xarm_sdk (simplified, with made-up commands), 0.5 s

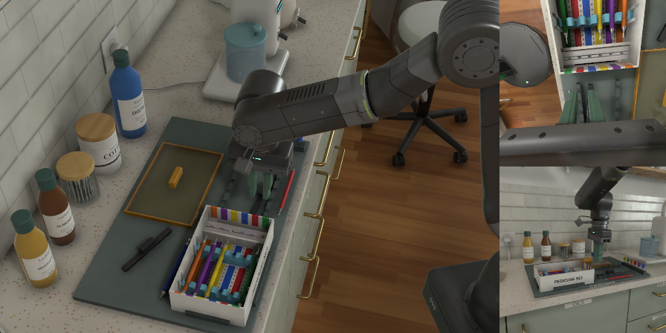R 479 -264 100, 0 0 -100, 89 -45 0, 16. Base. Camera 664 570 1007, -14 -70 -70, -98 19 0
arm.set_servo_cartesian([479.4, -264.0, 99.9, -180.0, 0.0, 63.3])
arm.set_gripper_position(122)
base.move(0.0, 0.0, 0.0)

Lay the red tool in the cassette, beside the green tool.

arm.set_servo_cartesian([405.8, -331.1, 60.8, -179.9, 0.2, 63.4])
